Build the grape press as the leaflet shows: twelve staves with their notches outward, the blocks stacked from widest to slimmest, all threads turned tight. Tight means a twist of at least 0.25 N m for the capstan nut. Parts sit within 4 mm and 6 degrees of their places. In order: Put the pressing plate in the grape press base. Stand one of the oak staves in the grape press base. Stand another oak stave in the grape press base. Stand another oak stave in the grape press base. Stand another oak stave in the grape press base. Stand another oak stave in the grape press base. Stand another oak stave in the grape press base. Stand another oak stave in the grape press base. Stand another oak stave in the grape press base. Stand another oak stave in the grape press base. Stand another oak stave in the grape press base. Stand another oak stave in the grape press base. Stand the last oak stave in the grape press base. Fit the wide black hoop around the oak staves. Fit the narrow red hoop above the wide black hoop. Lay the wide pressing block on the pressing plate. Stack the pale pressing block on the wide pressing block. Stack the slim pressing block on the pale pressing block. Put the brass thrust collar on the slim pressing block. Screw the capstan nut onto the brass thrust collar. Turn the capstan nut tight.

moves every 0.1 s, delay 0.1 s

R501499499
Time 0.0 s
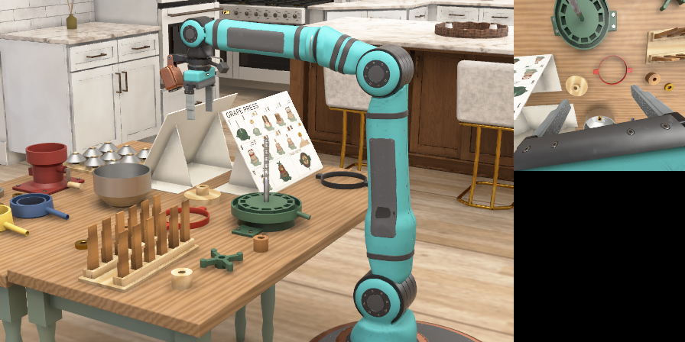C516 R459622820500600500463500407110

R501496500500499500500
R501493502499497499500
R501496508499492496500
R500506515498486492500
R500522523497477486500
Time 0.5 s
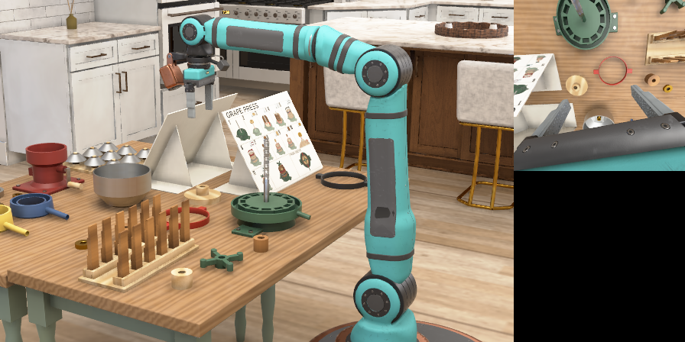C516 R459621822503600499469500405110

R500537532497470482500
R500546539499464478500
R500551543501462477460
R499552545504461476460
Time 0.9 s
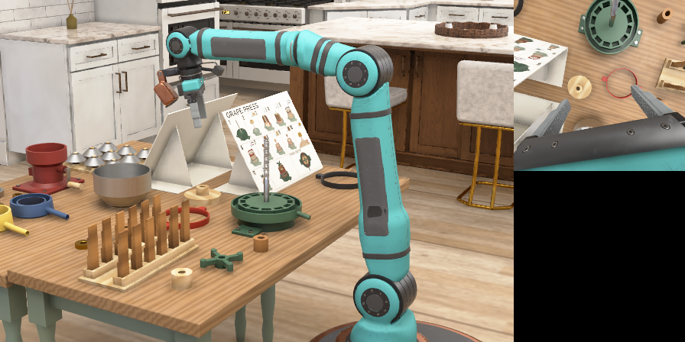C516 R459632831521598500499500400110

R499553546507461477460
R498556543509463479500
R497559539510467482500
R497560531509473487500
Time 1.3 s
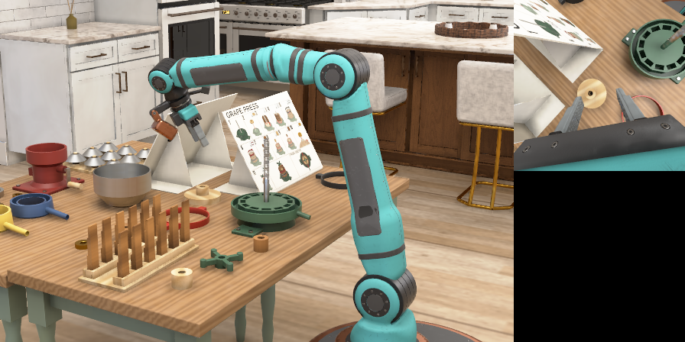C516 R458654849544586525550500413060

R498560524507480491500
R499553515505487495500
R499545508504492497500
R499533503
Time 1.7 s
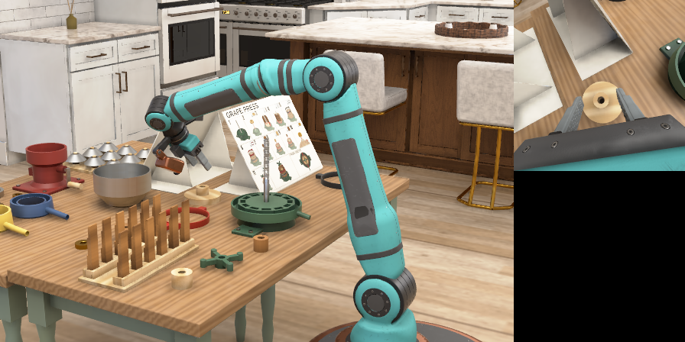C516 R457675858546578542568499427060

R500522500
R501512500
hold
R501500499
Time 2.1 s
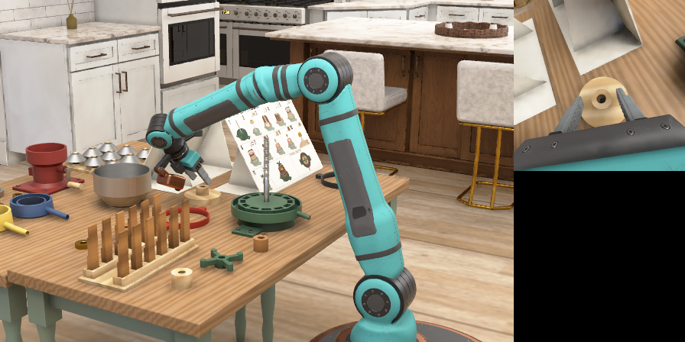C516 R456683858545577544570500429060

hold
R500499499
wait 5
R501498499
hold
hold
R501498499
hold
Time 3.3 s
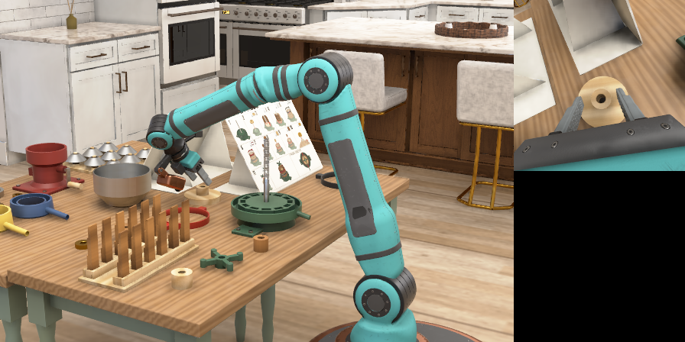C516 R457683858545578544570500428060

hold
R501503499
R501509499
R501515499
R501517500
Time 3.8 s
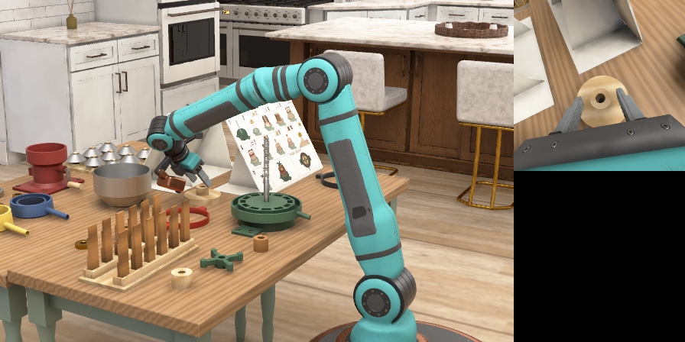C516 R457685858545578544570500428060

R501515500
R501510499
R501505499
R501501499500500500460
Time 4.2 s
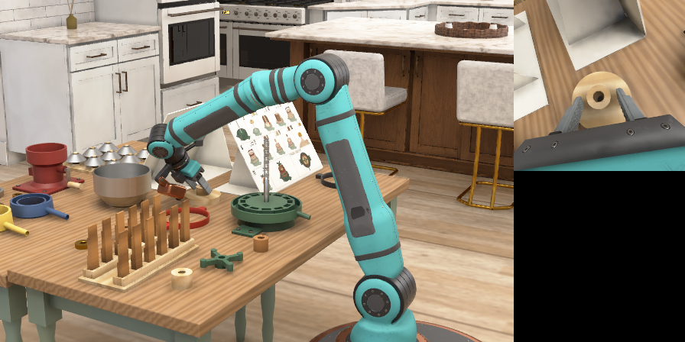C516 R457690858545577544570500428060

R501500500499500500460
R500499500499500500460
R500499499500500500461
R500498499
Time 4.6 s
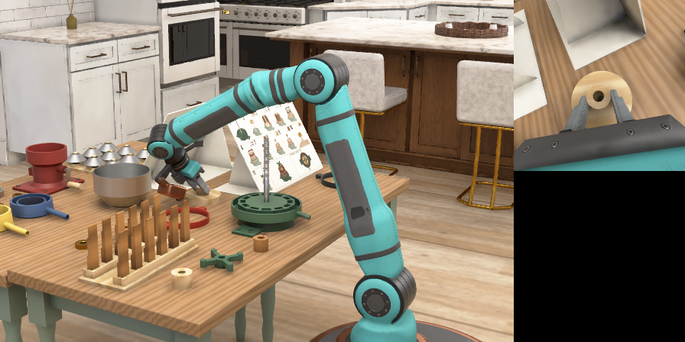C516 R457690858545578544570499428039

R501492499
R501482499
R503464498
R505447495
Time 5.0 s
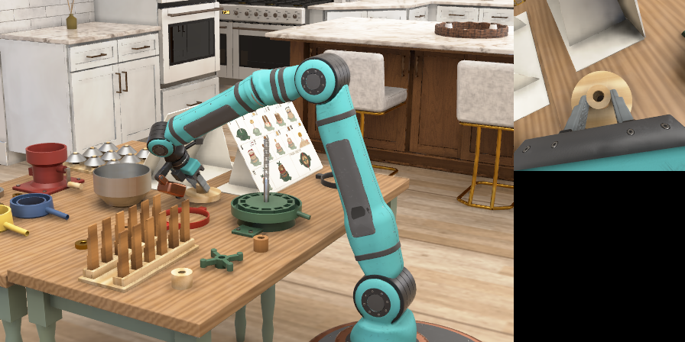C516 R457687858545578544570500429039

R511434489500499500500
R517430482500498500500
R524431475500497500500
R529434470500497500500
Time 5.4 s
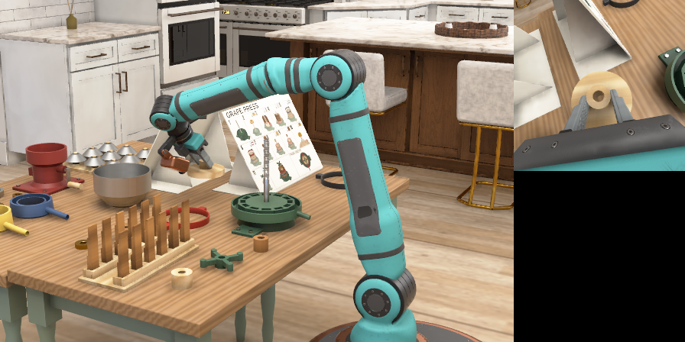C516 R462662852544578545572500430039

R533439465501497500500
R537444461501497500500
R540450457500496500500
R543454455500496499500
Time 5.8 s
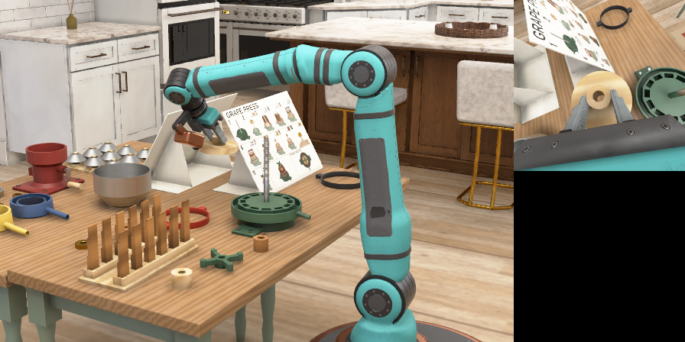C516 R474642839541578547575500434039

R545456454500495499500
R545457453500495500500
R545458453500496500500
R544460453499496500500
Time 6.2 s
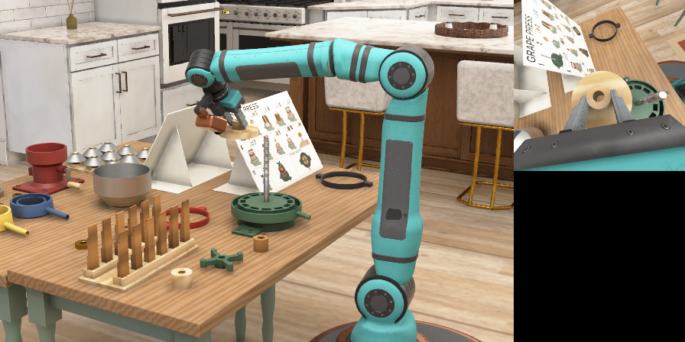C516 R488629825539578550578500438039

R542469456500496500500
R538480461500496500500
R529499470
R519514480499498499500
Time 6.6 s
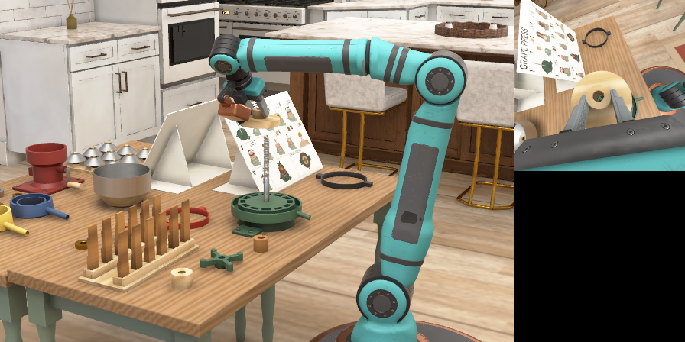C516 R504619809536578552582501442039

R510520490
R504517496
R502509498
hold
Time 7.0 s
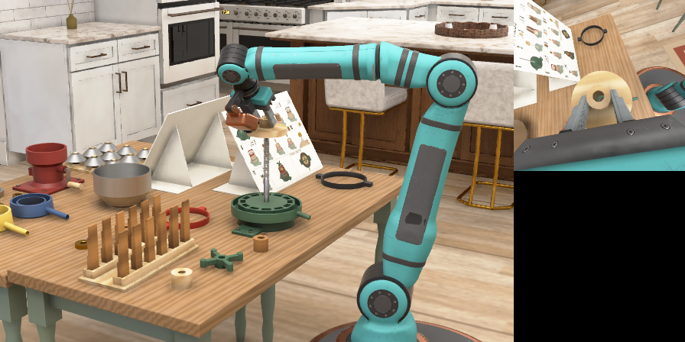C516 R506625807536578552582499443039

hold
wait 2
R501502499501500500500
R501506499
R501509499
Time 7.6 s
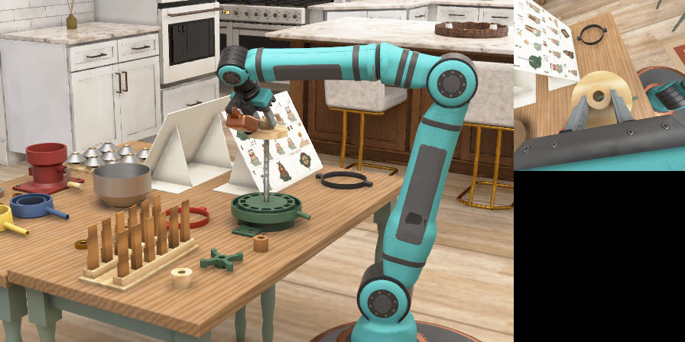C516 R506626806536578552582500443039

R501510499
R501512499
R501514500
R501522500
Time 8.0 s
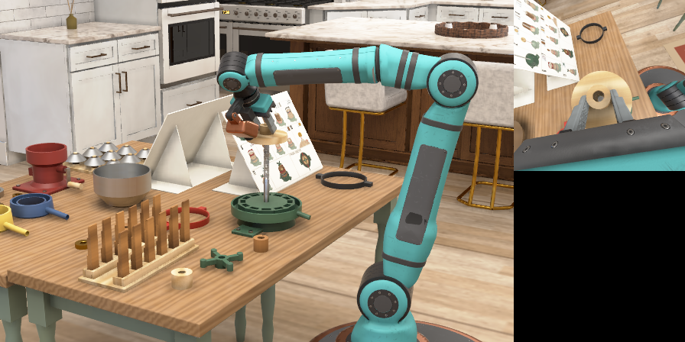C516 R506630806536577552582500443039

R501530500
R500538499
R501541499
R501542499
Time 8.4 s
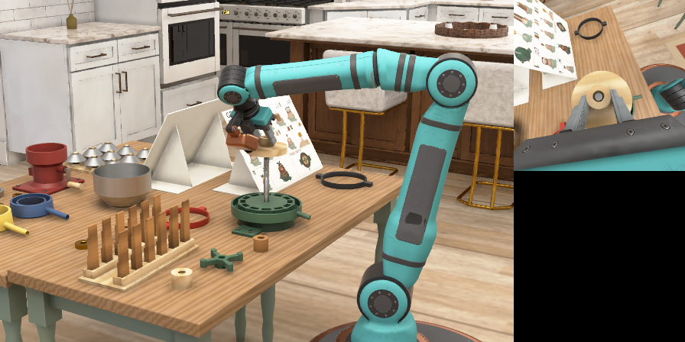C516 R506642806536577552582500443039

R501543499
R500543500
R500543500
R501541500
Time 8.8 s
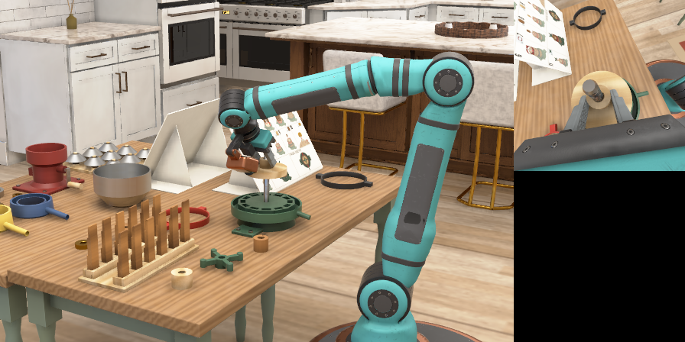C516 R506658806536577552582500443039

R501538499
R500531499
R501524499
R501516500
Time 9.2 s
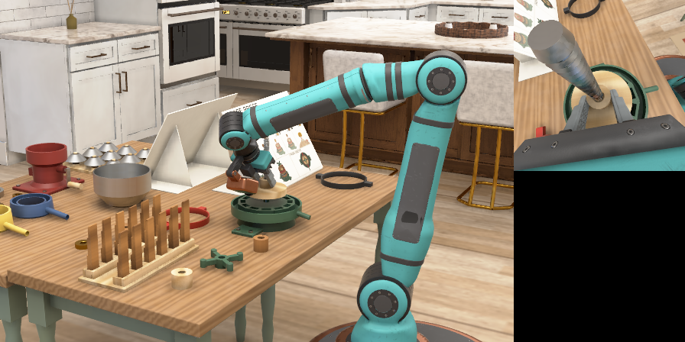C516 R506671806536577552582500443039

R501511500
R500505500
hold
hold
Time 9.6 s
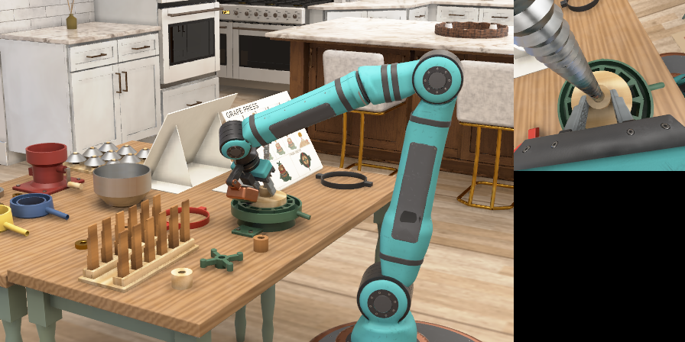C516 R506675806536577552582500443039

R501500499501500500515
hold
hold
hold
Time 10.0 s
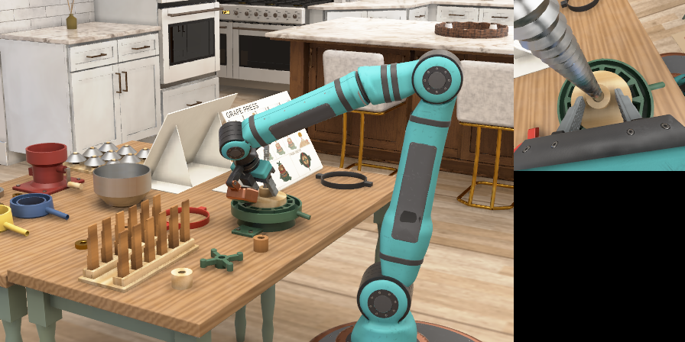C516 R506675806536577552582500443054

R501498500
R501492500
R501483500
R499470498499500501500
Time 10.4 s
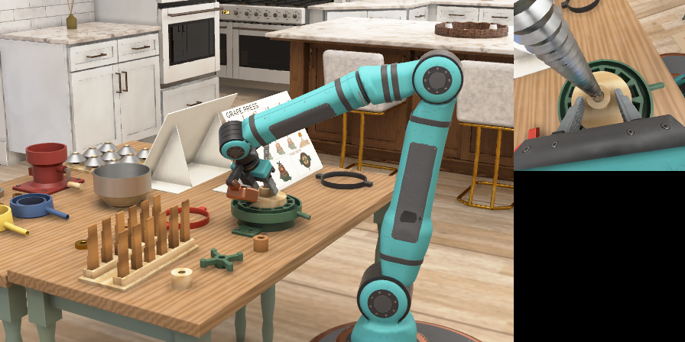C516 R506673806536577553582500443054

R496458494
R487451484497500502500
R476450472495499503500
R465459460493498505500
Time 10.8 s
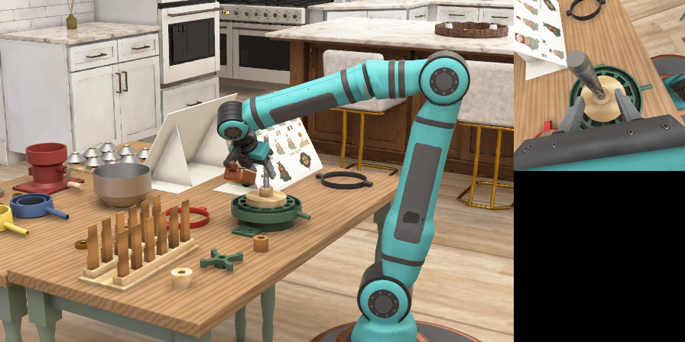C516 R503660803535579551582500443054

R458470451491498506500
R453483446490498506500
R450491443490498506469
R449496442489497507500
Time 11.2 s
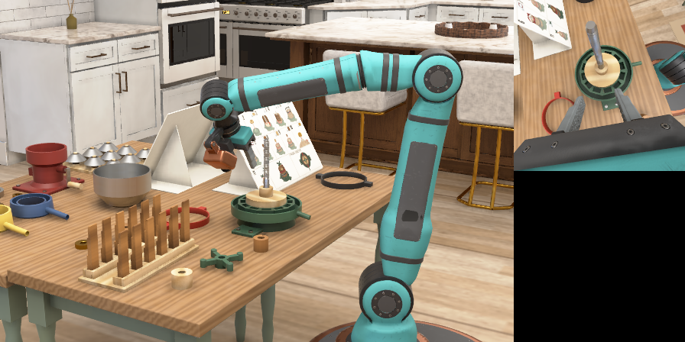C516 R486649784527587542584500446042

R449497441489497507500
R449498441489497507500
R449498441489498507500
R449499441488498507500
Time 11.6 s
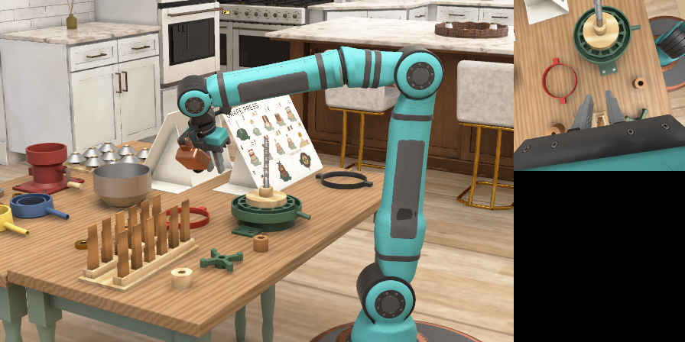C516 R470648766519592533586500448023

R450501442488498507500
R454507446489497506500
R460515453490498506500
R471524466493498504500
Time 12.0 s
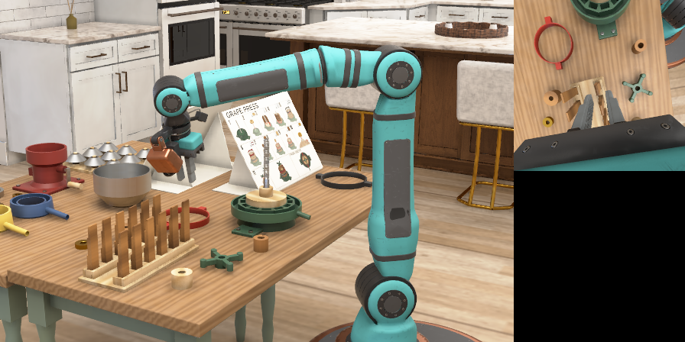C516 R453650746512597521587500451023

R482528479495499503500
R492525490
R498517496
R500509499
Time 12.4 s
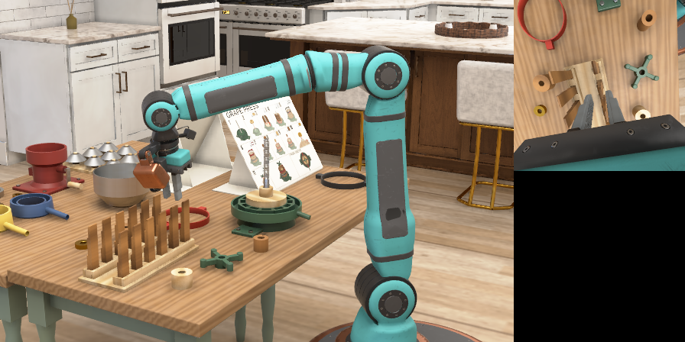C516 R446659738509598516588500452023

hold
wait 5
R502499501
hold
hold
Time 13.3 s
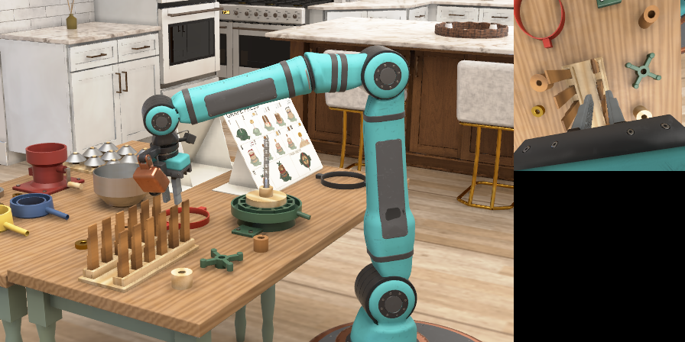C516 R446660738508598516588500452023

R501498501
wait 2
R502503501
R502507501499500500500
R502512501
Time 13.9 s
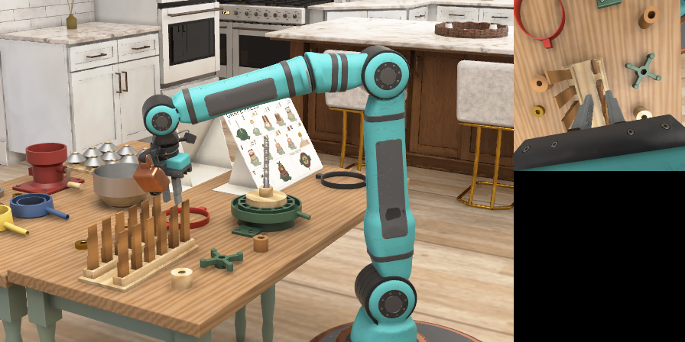C516 R446661738508598516588500452023

R501514500
R501513500
R501509500
hold
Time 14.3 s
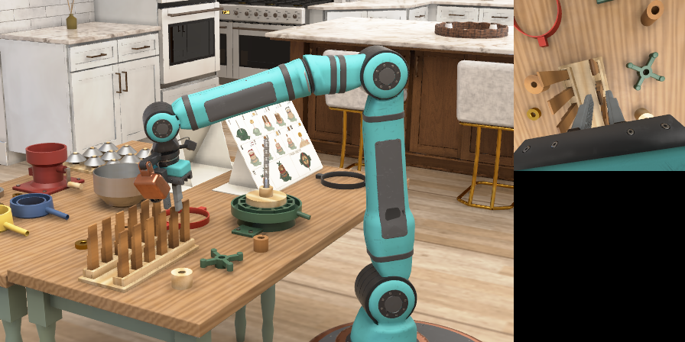C516 R446666738509598515588500452023

R502501501500500500477
hold
hold
R501498500
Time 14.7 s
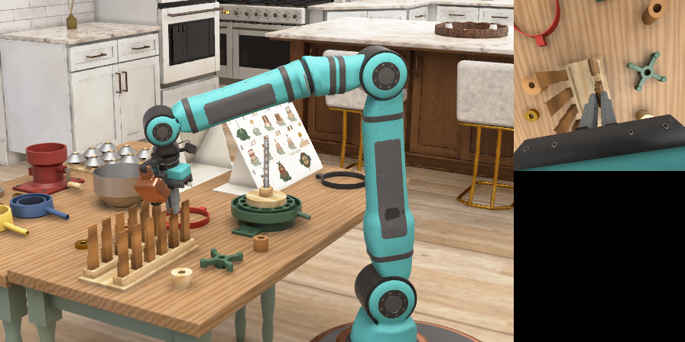C516 R447667739509598515588500452006

R501497500
R501492500
R501484501
R501471501
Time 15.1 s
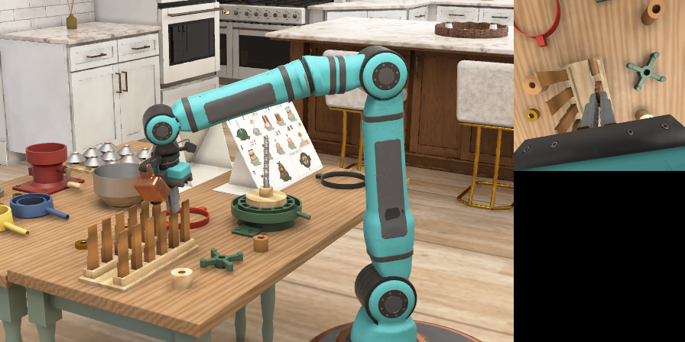C516 R447666738509598515588500452006

R501460501
R501446500
R501437501
R502434503500501500500
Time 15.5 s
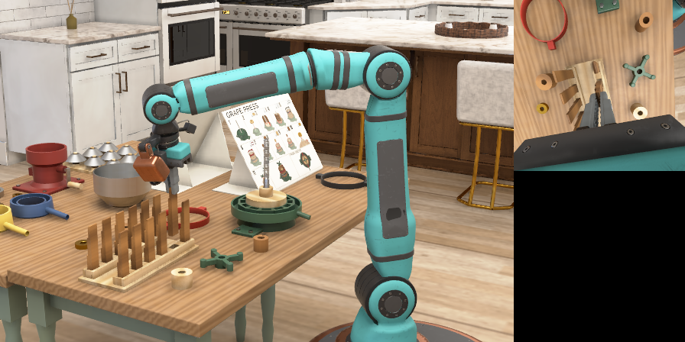C516 R446648738508599515588500452006

R503438508500503500500
R506450521500508500500
R510462536500514500500
R514477553500521500500
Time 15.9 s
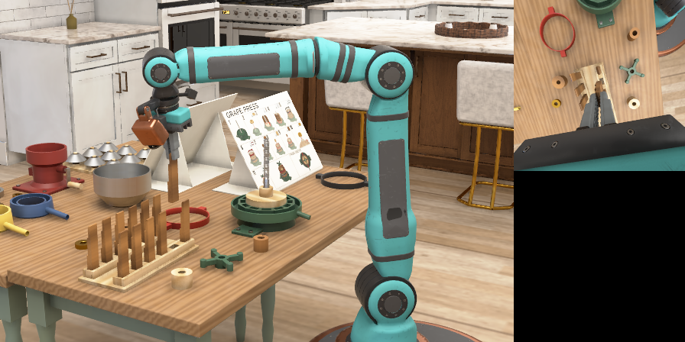C516 R447631743509599514585500447006

R517489564500525500500
R520497570501528500500
R524501571501530500500
R530502569501531500500
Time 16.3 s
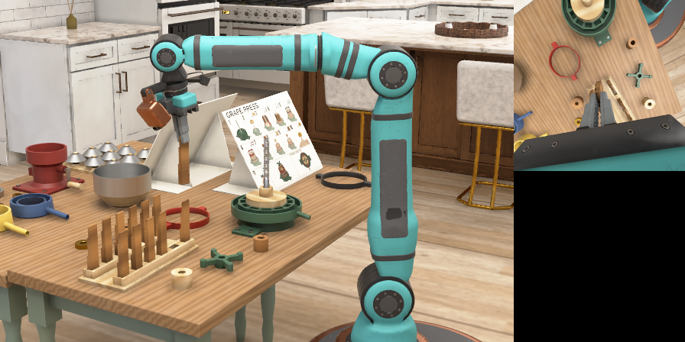C516 R453627765513599510565499424006

R535502566501531500500
R541502563501531500500
R545502560501532499500
R550502555500532499500
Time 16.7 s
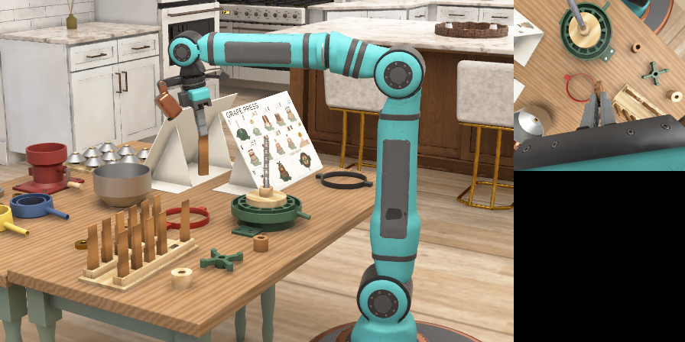C516 R465628788516599504532499405006

R554502551501532499500
R559503546501531500500
R562503542501531500500
R565503537500530500500
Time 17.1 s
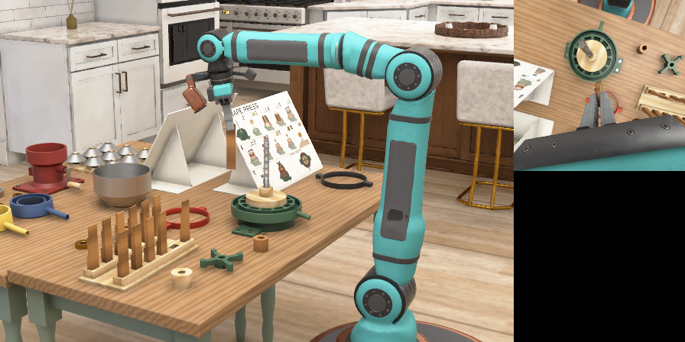C516 R486629808516599497488499401006

R566505533500529499500
R562511527501526499500
R554521522501522499500
R539532515501516499500
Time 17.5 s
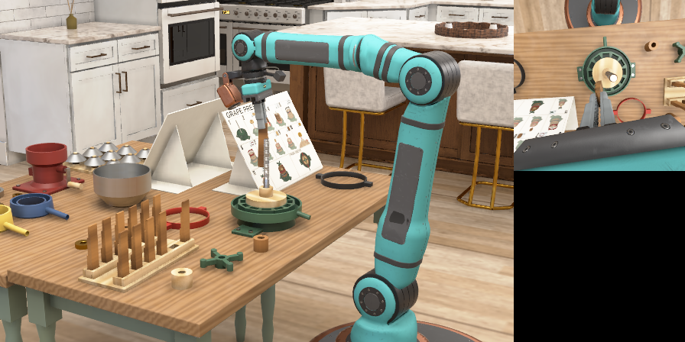C516 R506632817515599492459498409006

R524541510501510499500
R512542504
R505537501
R501526499
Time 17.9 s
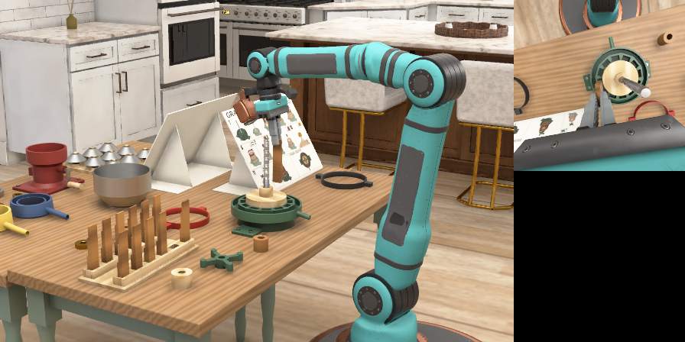C516 R514646821515598490449499414006

R500517499
R501509499
hold
R501500500
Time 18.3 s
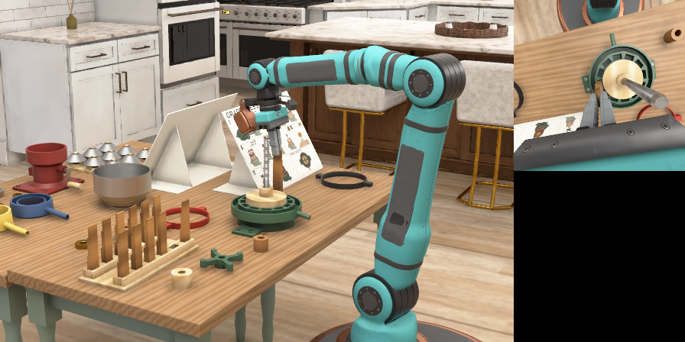C516 R514652821515598491449499414006

hold
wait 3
R500499498
hold
hold
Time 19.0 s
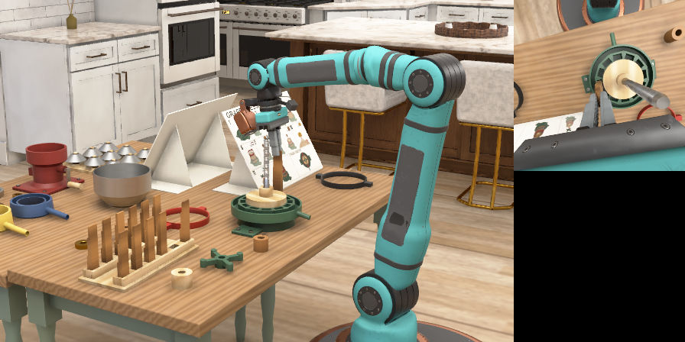C516 R514652821515598491449499414006

hold
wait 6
R502501499
R502503499
R502505499
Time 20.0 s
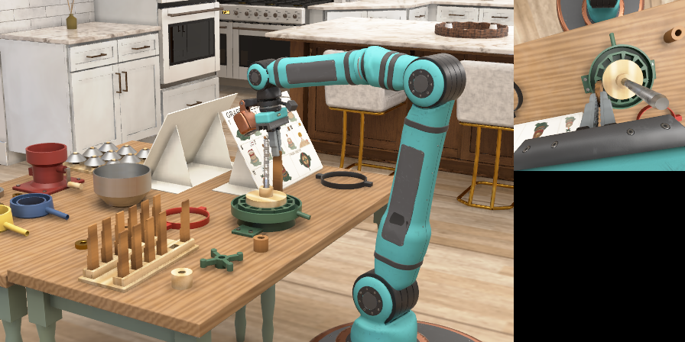C516 R514653821515598491449499414006

R502506499
R502506499
R501506500499500500500
R501506500
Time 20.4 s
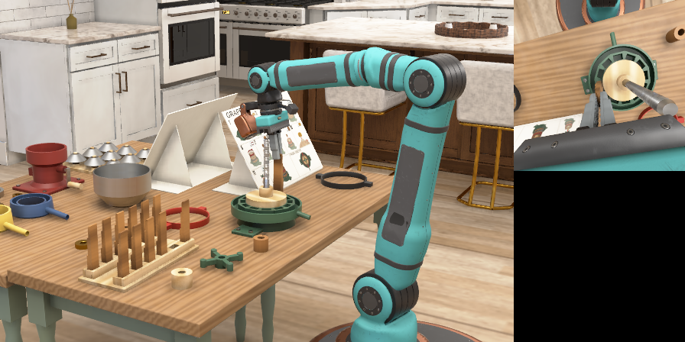C516 R514655820514599491449499414006

R501506500499500500500
R501506500
R501506500499500501500
R501506500
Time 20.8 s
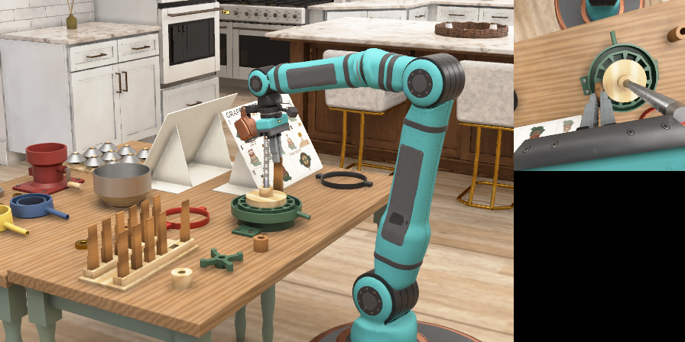C516 R514657821514598490449498414006

R502506500
hold
hold
hold
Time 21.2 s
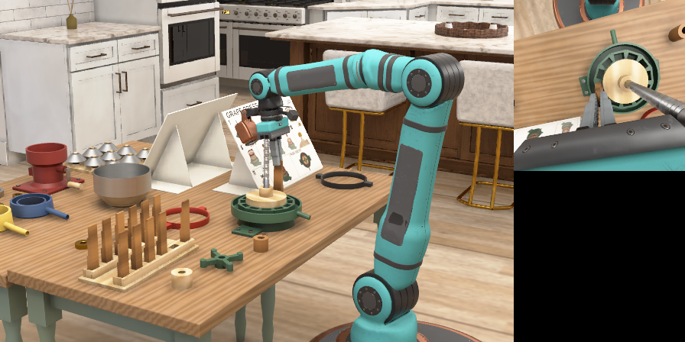C516 R515659821513598489449497414006

R501499500500500500517
hold
hold
hold
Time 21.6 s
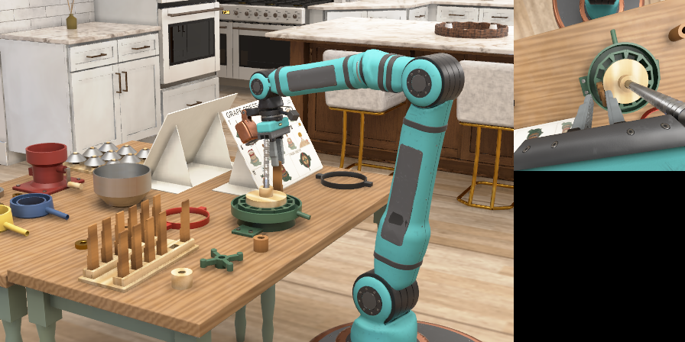C516 R515659821513598489449497414023

hold
R500494499
R500487499
R501473499
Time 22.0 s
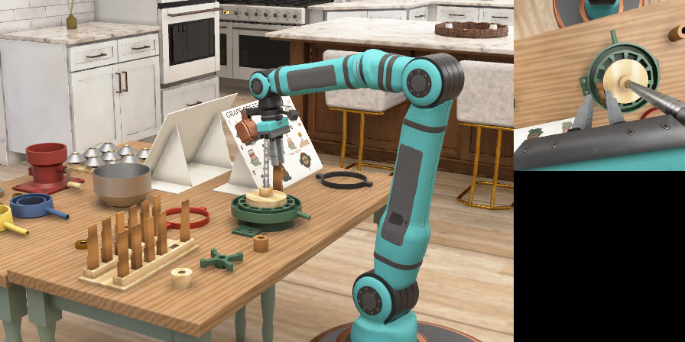C516 R514659821513598489449497414023

R501460499
R500449499
R498445497499502500500
R491451488499507499500
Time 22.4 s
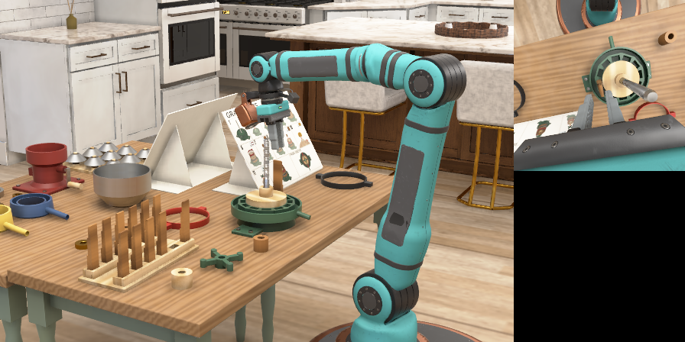C516 R514642821513598489449497414023

R482461476499514498500
R469476462498523497500
R460488451498530497500
R454498445497534497500
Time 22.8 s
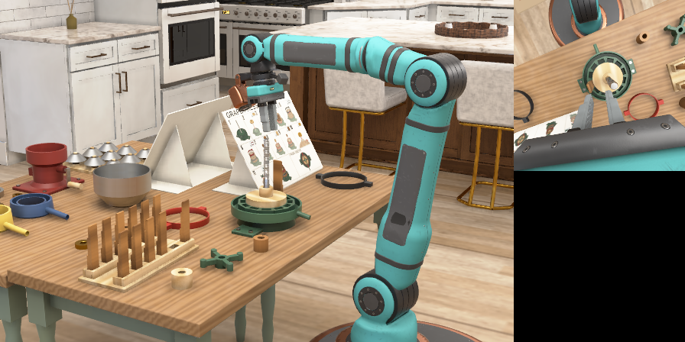C516 R507632812513598485433498426023

R453503442497535497500
R452505441496535497500
R451506441496535498500
R451507441496536499500
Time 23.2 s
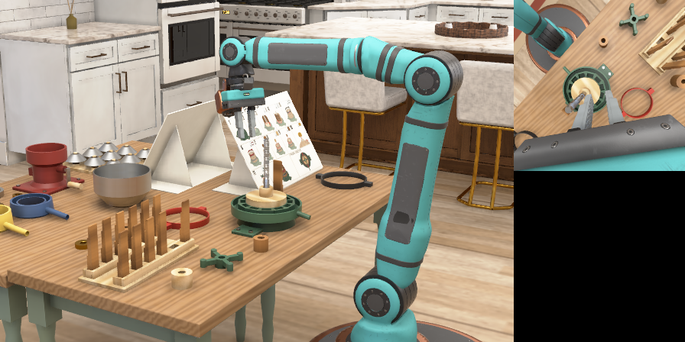C516 R488633789509597477407500464023

R451507442496536500500
R451508442496536500500
R450510443495536500500
R451516444496535501500
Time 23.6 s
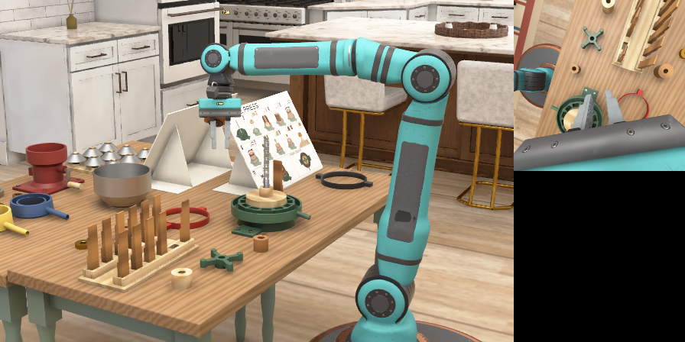C516 R473636772500596472400500502023

R454524447496533501500
R462534455497528502500
R470541465497522502500
R481542478498514502500
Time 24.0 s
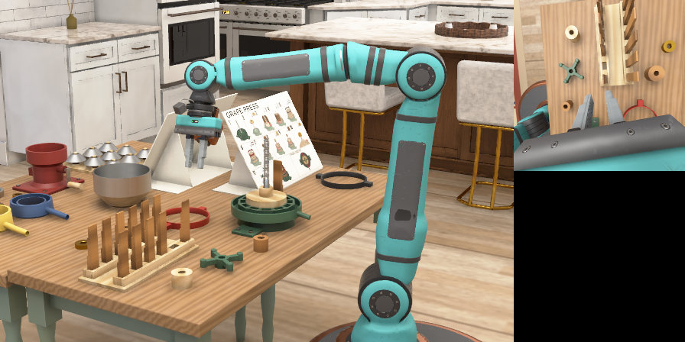C516 R456647753487595471409500541023

R489539487498508501500
R496530495
R499520498
R501510500
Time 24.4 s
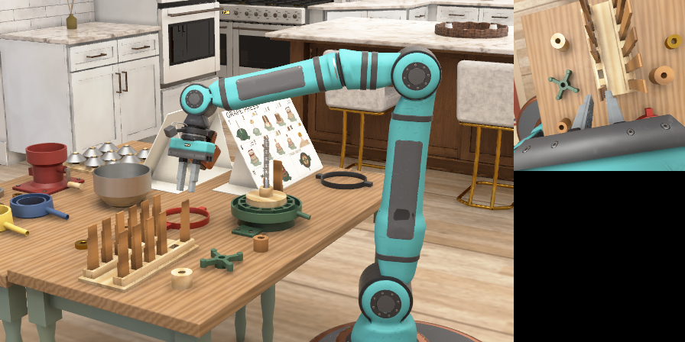C516 R453658750485594471412501547023

hold
hold
hold
R501503500501501500500
R501507500
